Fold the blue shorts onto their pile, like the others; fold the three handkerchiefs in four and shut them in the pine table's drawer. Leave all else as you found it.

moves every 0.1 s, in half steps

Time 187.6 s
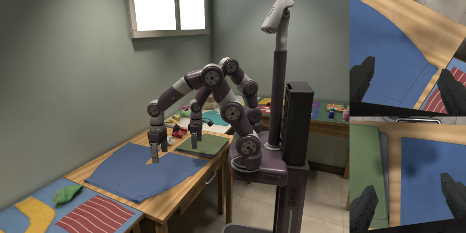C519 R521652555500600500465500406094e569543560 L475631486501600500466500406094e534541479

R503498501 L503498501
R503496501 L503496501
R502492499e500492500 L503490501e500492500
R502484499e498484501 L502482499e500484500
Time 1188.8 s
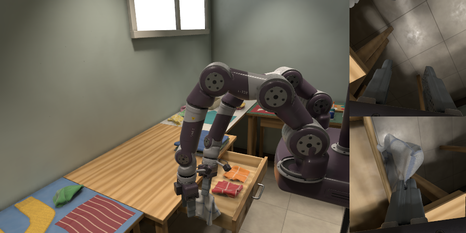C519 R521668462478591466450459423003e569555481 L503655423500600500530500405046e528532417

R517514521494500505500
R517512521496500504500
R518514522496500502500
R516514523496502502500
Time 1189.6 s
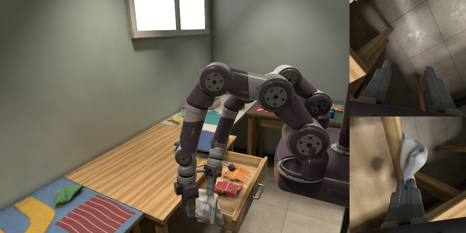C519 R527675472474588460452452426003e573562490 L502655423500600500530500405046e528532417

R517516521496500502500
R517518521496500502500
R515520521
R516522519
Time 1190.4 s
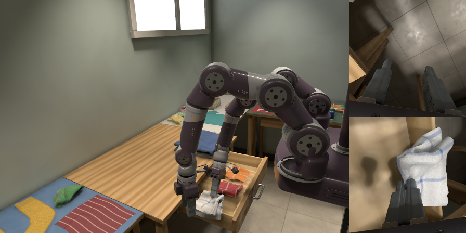C519 R533684480473586458453450428003e575570498 L503655423500600500530500405046e528532417

R513520518
R513518518501500502500
R513518516499500503500
R513516516
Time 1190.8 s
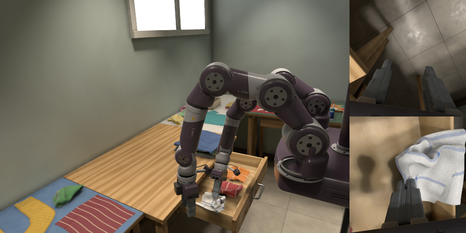C519 R536689484472586457453448428003e576575501 L503655423500600500530500405046e528532417

R513516516
R513516516
R512516514
R512516514498500501500
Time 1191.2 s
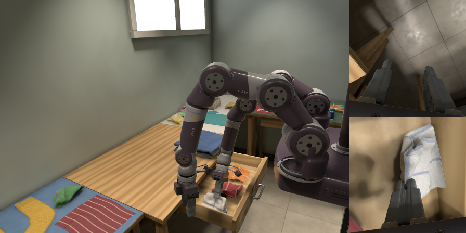C519 R538693487472585456453448429003e577578504 L503655423500600500530500405046e528532417

R510512515
R512512514
R512510514
R512510514
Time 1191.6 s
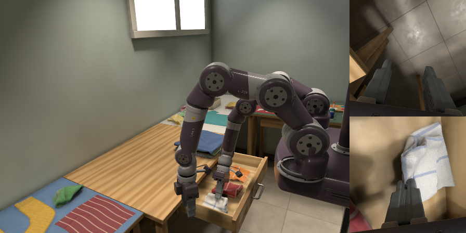C519 R540696490471585456453447429003e578582507 L503655423500600500530500405046e528532417

R509510513
R508508512
R509506509
R508504507
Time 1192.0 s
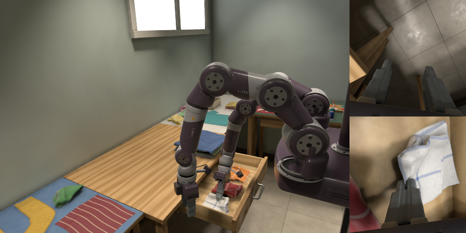C519 R542699493471585456453447429003e579584509 L503655423500600500530500405046e528532417

hold
R502498504
R501498502
hold
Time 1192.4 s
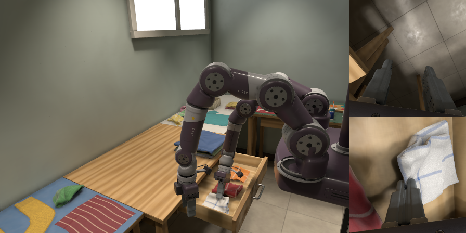C519 R542699494471585456453447429003e580584509 L503655423500600500530500405046e528532417

hold
R502498499500500500515
hold
hold
hold
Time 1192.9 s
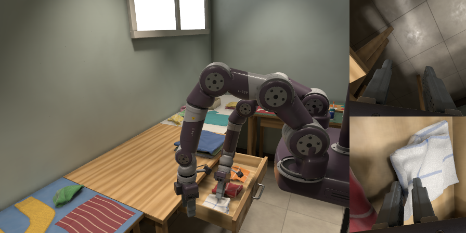C519 R542699494471585456453447429018e580584509 L503655423500600500530500405046e528532417

hold
R503498501
R504498503
R505496506
R508494512502500499500
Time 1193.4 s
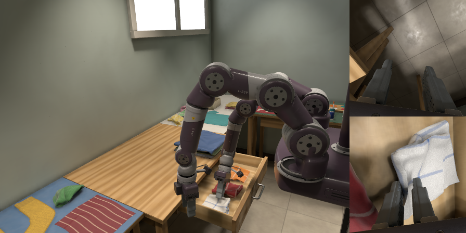C519 R543699495471585456453447429018e580584510 L503655423500600500530500405046e528532417

R513490516
R515484517502500499500
R514480515504500498500
R511478513504500498500
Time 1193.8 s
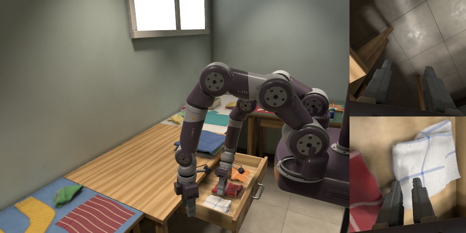C519 R545696498472586458453449428018e581580512 L503655423500600500530500405046e528532417

R506476508506500495500
R504474504512500492500
R503470501515500490500
R503464501515498490497
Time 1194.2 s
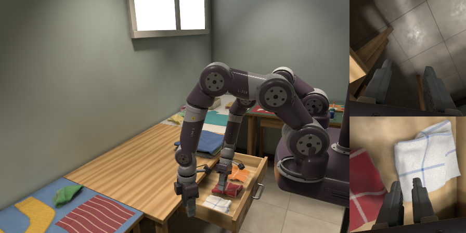C519 R546691500475590463451456425018e580572510 L503655423500600500530500405046e528533417

R503458501515498490500
R502456499515500490500
R501458497513500491500
R500460496512500492500
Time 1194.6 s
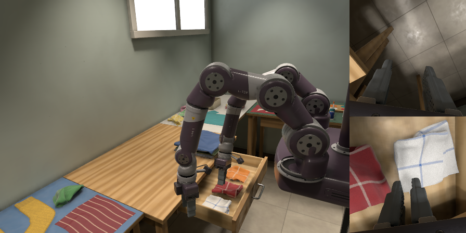C519 R546681500483595475448470420015e578560505 L503655423500600500530500405046e528533417

R500468496510500493500
R501478497506500495500
R502488499
hold
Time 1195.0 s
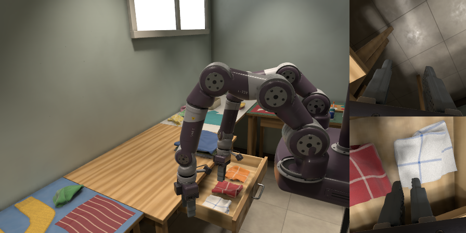C519 R546676499486597480447476419015e576554503 L503655423500600500530500405046e528533417

hold
R494506496502500499497
R483514493502500499495
R474524488501500497500
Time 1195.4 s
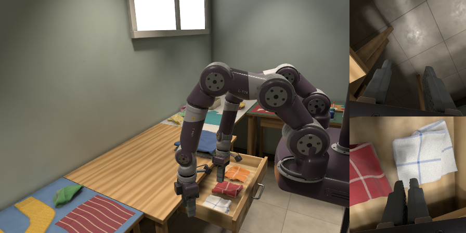C519 R544678499487597481446477419009e574556502 L503655423500600500530500405046e528532417

R467528487504498498500
R467528487504500498500
R470528488504500498497
R475528490504500500500
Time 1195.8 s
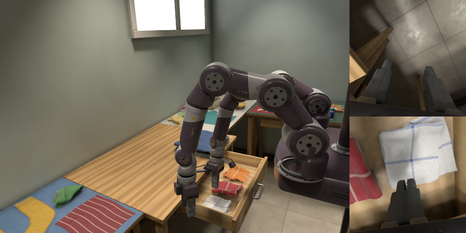C519 R537685496490598483446480418002e568563499 L502655423500600500530500405046e528532417

R478528491504500500495
R483526493
R488526495502500499500
R491526496502500499500
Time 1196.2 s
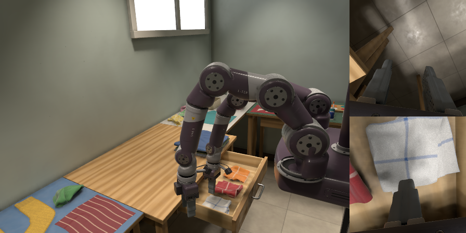C519 R532691494491598485446482418000e564570496 L503655423500600500530500405046e528532417

R496528496503500501500
R496526497503500501500
R498526496
R498522496
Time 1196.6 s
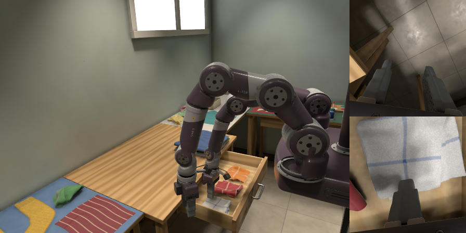C519 R531697493492599486446484417000e563576495 L503655423500600500530500405046e528532417

R499518498
R499512498502500499500
R500510496
R500508496
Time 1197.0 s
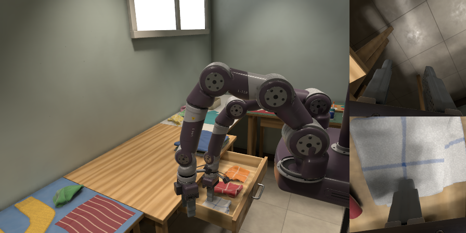C519 R531701493492599487446485417000e563580494 L503655423500600500530500405046e528532417

R500506496
R501504497
R501502497
hold
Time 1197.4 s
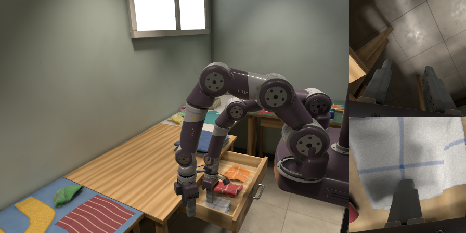C519 R530702492492599487446485417000e563581494 L503655423500600500530500405046e528532417

R504498498
hold
hold
hold
R502500499
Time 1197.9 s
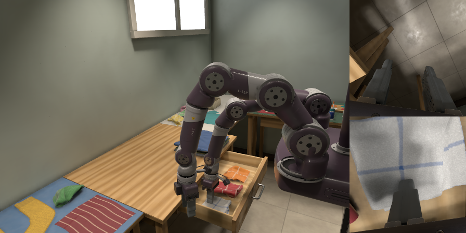C519 R530702491492599487446485417000e563581493 L503655423500600500530500405046e528532417

R502502499
R502502499
R502502499
R501502497
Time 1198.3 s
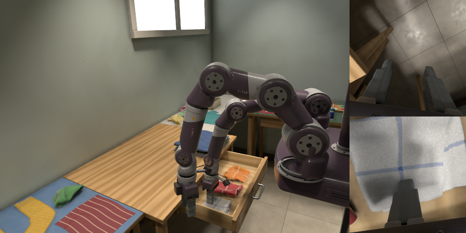C519 R530703491492599487446485417000e563582493 L503655423500600500530500405046e528532417

hold
R501498497
R501498497
R502498495
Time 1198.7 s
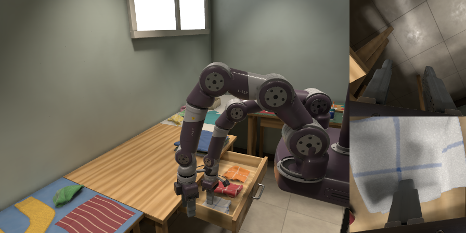C519 R530703490492599487446485417000e563582493 L503655423500600500530500405046e528532417

R502498495
R503498496
R501498497
R501498497
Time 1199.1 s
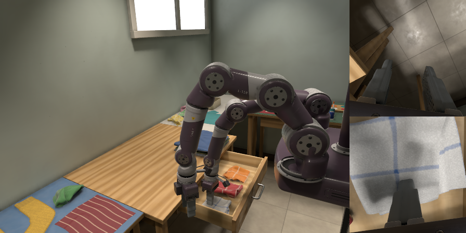C519 R530703489492599487446485417000e562582492 L503655423500600500530500405046e528532417

hold
R502500499
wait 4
R502498499
R502500499
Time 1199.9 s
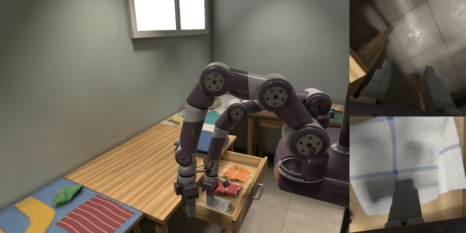C519 R530704489492599487446485417000e562583492 L503655423500600500530500405046e528532417

R502500499
R501500497
hold
R503498496
